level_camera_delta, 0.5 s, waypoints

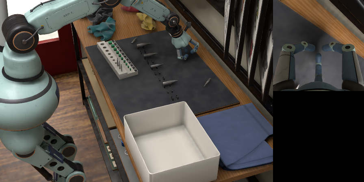R 222 1105 1685, 42 89 19, 39 2 -92, 22, tips 0 -19 132, 16 10 133, -16 9 133. Base. Camera 1151, -2 62 78, 100 3 0

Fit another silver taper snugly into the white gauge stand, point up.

R500501501452399478501t500501500i500500500m500500500 B500500500
